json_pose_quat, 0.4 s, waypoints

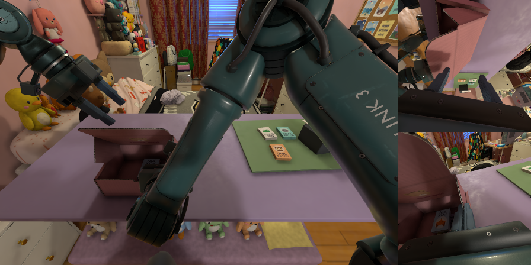R 429 -13 124, 91 -19 -37, -20 -98 1, 2. L 500 120 260, 7 -53 -84, 96 -20 21, 67. Base. Head -12 36. Camera 114 -18 443, 79 -17 -59, -21 -98 0
{"right": {"position": [0.429, -0.013, 0.124], "rotation": [0.058, 0.824, -0.081, 0.558], "gripper": 0.002}, "left": {"position": [0.500, 0.120, 0.260], "rotation": [0.243, 0.762, 0.585, -0.138], "gripper": 0.067}, "base": [0.000, 0.000, 0.000], "head": [-0.209, 0.629]}

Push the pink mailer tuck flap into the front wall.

{"right": {"position": [0.429, -0.013, 0.123], "rotation": [0.060, 0.825, -0.081, 0.555], "gripper": 0.000}, "left": {"position": [0.492, 0.117, 0.256], "rotation": [0.250, 0.760, 0.586, -0.132]}, "head": [-0.208, 0.629]}
